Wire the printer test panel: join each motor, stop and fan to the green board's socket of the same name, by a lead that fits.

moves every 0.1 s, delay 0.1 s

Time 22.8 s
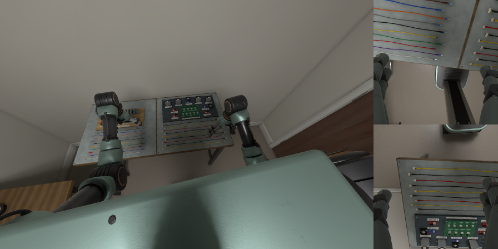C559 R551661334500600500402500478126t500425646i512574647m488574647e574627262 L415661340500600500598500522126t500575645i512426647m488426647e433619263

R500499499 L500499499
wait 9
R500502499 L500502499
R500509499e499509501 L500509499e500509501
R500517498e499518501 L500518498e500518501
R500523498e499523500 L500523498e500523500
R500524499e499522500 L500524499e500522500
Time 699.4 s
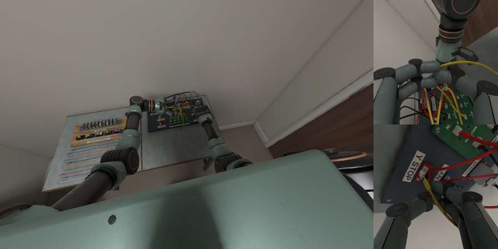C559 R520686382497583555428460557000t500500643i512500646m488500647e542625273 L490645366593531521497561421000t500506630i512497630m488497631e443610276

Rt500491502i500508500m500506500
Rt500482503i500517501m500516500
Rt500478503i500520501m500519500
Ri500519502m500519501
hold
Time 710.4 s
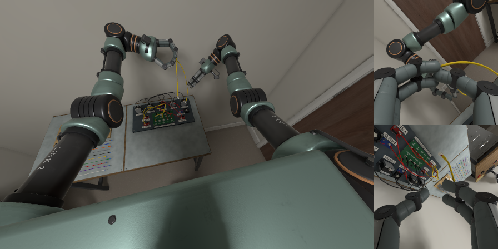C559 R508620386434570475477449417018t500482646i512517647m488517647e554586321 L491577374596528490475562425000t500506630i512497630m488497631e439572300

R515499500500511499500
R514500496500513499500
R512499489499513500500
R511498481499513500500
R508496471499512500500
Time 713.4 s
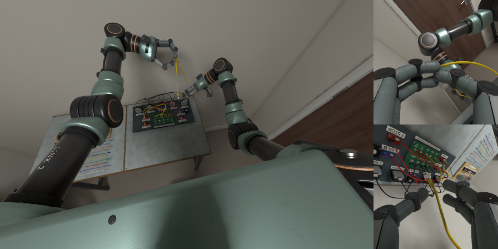C559 R501632376431572498450450429020t500481646i512518647m488518647e556611301 L491577374596528490475562425000t500506630i512497630m488497631e439571300

hold
R500499498
hold
R500499500
R500499500
hold
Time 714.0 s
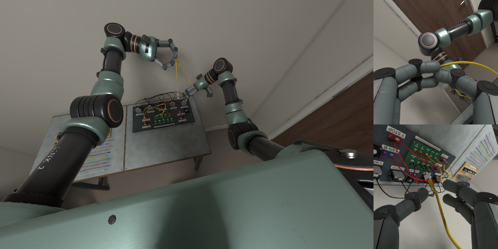C559 R501632376431572498450450429020t500481646i512518647m488518647e556611301 L491577374596528490475562425000t500506630i512497630m488497631e439571301

hold
R501499498
R502499498t500505500i500495500m500496500
Ri500494500m500495500
Rt500506500m500495500
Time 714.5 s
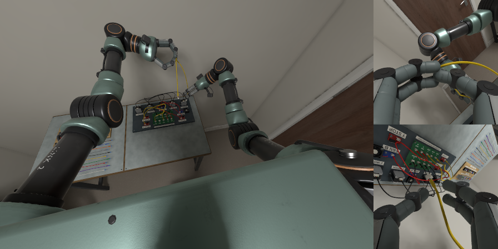C559 R502632376431572498450450429016t500483646i512516647m488516647e556611301 L490577374596528490475562425000t500506630i512497630m488497631e439571301

Rt500506500i500494500m500495500
Rt500505500i500494500m500495500
Rt500505500i500494500m500495500
Rt500506500i500494500m500495500
Rm500495500
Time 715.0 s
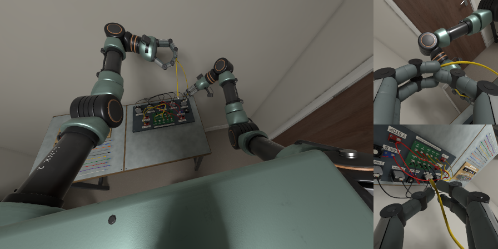C559 R502632376431572498450450429001t500491646i512508647m488509647e556611301 L490577374596528490475562425000t500506630i512497630m488497631e439571301

Rt500506500i500493499m500495500
Rt500506500m500495500
Rt500506499m500494500
Rt500505498m500497499
Rt500509495i500490496m500494497
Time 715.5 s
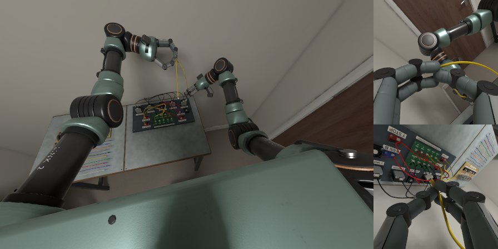C559 R502632376431572498450450429000t500495647i512506649m488503648e556611301 L490577374596528490475562425000t500506630i512497630m488497631e439571301

hold
Rt500509496
hold
hold
Rt500503497i500496497m500501499
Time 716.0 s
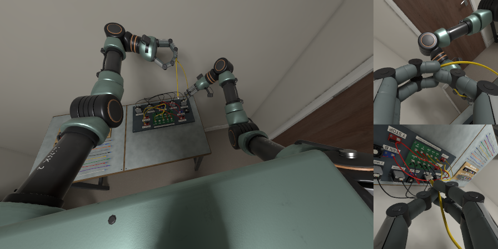C559 R502632376431572498450450429000t500496646i512505648m488502646e556611301 L490577374596528490475562425000t500506630i512497630m488497631e439571301

Rt500494499i500504498m500508500
Rt500489499i500510498m500513500
Rt500488500i500511499m500512501
Rt500490500i500510500m500508501
Rt500496500i500504500
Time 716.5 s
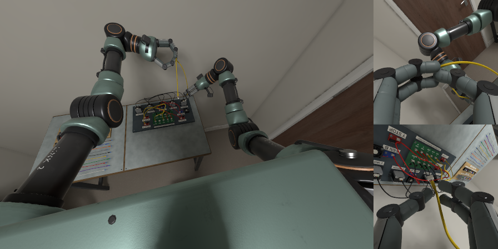C559 R502632376431572498450450429010t500486645i512513646m488513646e556611301 L490577374596528490475562425000t500506630i512497630m488497631e439571301

hold
hold
hold
hold
hold
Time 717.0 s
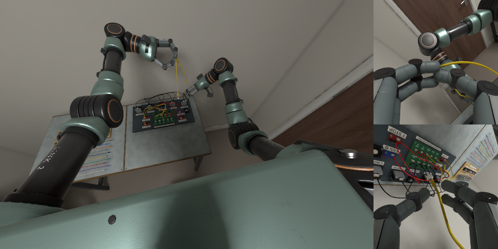C559 R502632376431572498450450429015t500483645i512516646m488515647e556611301 L490577374596528490475562425000t500506630i512497630m488497631e439571301

hold
hold
R499498499
R498498499t500504500i500497500m500496500
Ri500496500m500495500
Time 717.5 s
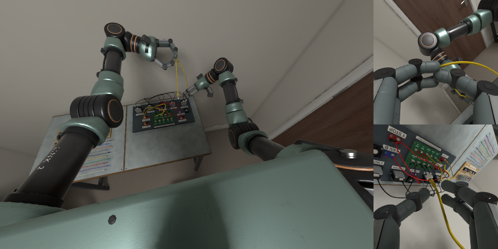C559 R502632376431572498450450429015t500483645i512516646m488515647e556611301 L490577374596528490475562425000t500506630i512497630m488497631e439571301

Rt500504500m500495500
Rt500505500i500496500m500495500
Ri500496500m500495500
Rt500504500i500496500m500495500
Rt500505500i500496500m500495500
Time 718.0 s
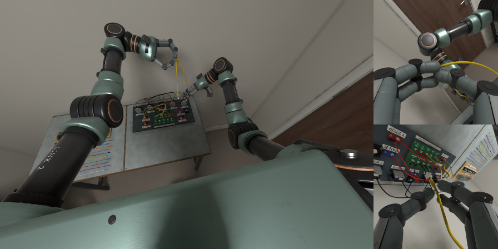C559 R501632376431572498450450429002t500490645i512510646m488508647e556611301 L490577374596528490475562425000t500506630i512497630m488497631e439571301

Ri500496500m500497500
Rt500504500i500496500m500497500
Rt500505500i500495500m500495500
Rt500506500i500495500
Ri500494499
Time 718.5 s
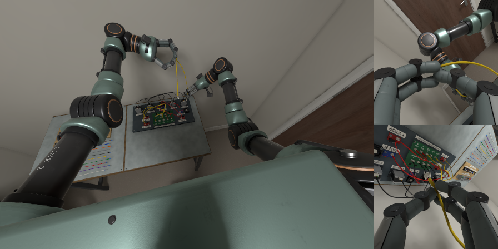C559 R502632376431572498450450429000t500493646i512507647m488503647e556611301 L490577374596528490475562425000t500506630i512497630m488497631e439571301

Rt500503499i500497499
Rt500507496i500493497m500494497
Rt500509495i500492496m500493496
Ri500492497
hold
